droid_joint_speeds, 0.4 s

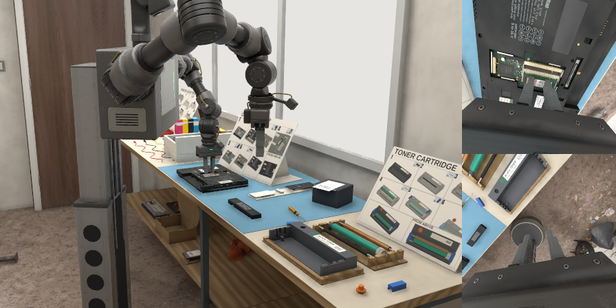R joints 127 41 -122 123 -70 19 -12, 450 -290 1142, 0 0 -100, 0 -100 0, 30. L joints 56 93 -112 119 -37 -22 -133, 190 536 843, 0 0 -100, -85 -53 0, 20. Torso joints 836. Base. Camera 500 -1608 1457, -10 97 -24, 100 10 0

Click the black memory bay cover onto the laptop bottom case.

[0.00, -0.01, 0.00, -0.01, 0.00, 0.00, 0.00, 0.72, 0.20, -0.14, 0.32, 0.06, -0.56, 0.07, 0.84, 0.31, 0.000, 0.000, 0.000, 0.000]
